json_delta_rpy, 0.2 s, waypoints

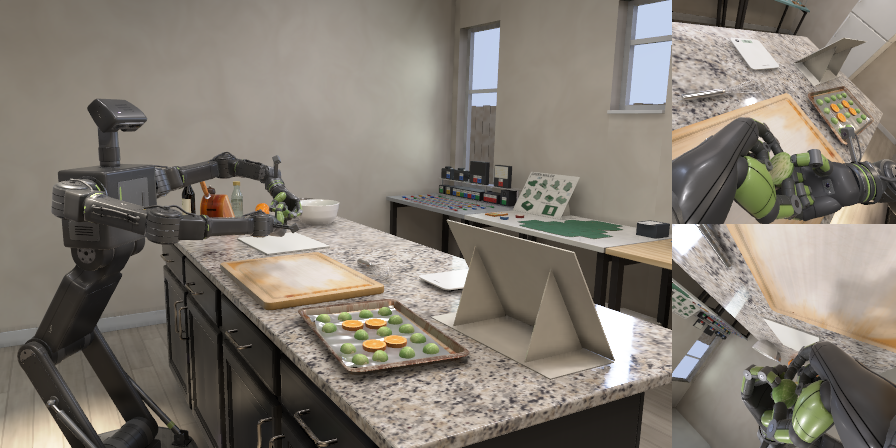R 540 204 217, 0 87 50, -10 50 -86, 18, tips 17 23 106, 17 69 109, 6 44 67, -10 41 60, -21 41 54. L 540 185 208, 0 -87 -50, -94 -17 29, 17, tips 17 -24 107, 17 -67 108, 7 -44 67, -10 -41 60, -22 -40 54. Base. Camera 1184 -1632 534, -24 95 -18, 97 25 0

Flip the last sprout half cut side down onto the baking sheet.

{"right": {"position": {"x": -0.1, "y": 0.2, "z": 0.0}, "grip": 0.15, "thumb": {"thumb_x": -0.3, "thumb_y": 1.2, "thumb_z": -0.5}, "index": {"index_x": 0.7, "index_y": -4.7, "index_z": -1.6}, "middle": {"middle_x": 0.0, "middle_y": 0.0, "middle_z": -0.2}, "ring": {"ring_x": -0.3, "ring_y": 0.3, "ring_z": -0.2}, "little": {"little_x": 0.5, "little_y": -0.1, "little_z": -0.2}}, "left": {"position": {"x": -0.5, "y": 0.6, "z": -0.4}, "grip": 0.14, "thumb": {"thumb_x": -0.5, "thumb_y": -1.8, "thumb_z": -1.5}, "index": {"index_x": 0.6, "index_y": 4.1, "index_z": -1.7}, "middle": {"middle_x": 0.0, "middle_y": 0.0, "middle_z": 0.5}, "ring": {"ring_x": -0.1, "ring_y": 0.8, "ring_z": 0.4}, "little": {"little_x": 0.3, "little_y": 0.0, "little_z": 0.0}}, "base": {"forward": -0.5, "left": 0.5, "turn_left": 0.0}}
